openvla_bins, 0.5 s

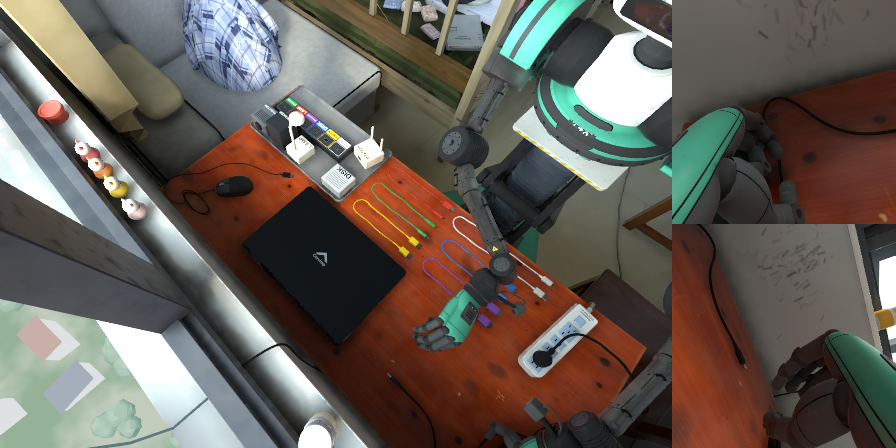R 202 250 762, -64 41 65, -33 61 -72, 25, tips 15 25 124, 21 62 125, 4 67 125, -13 68 122, -28 65 109. L 305 461 710, -28 18 94, 58 -75 32, 13, tips 17 -27 106, 17 -67 108, 7 -43 74, -9 -40 66, -21 -40 59. Base. Camera 878, -3 -41 -91

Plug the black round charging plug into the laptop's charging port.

128 128 128 128 128 128 23 128 133 128 128 123 128 128 122 128 128 122 128 128 122 128 128 128 128 128 128 128 34 128 128 128 128 128 128 128 128 128 128 128 128 128 128 128 137 85 95
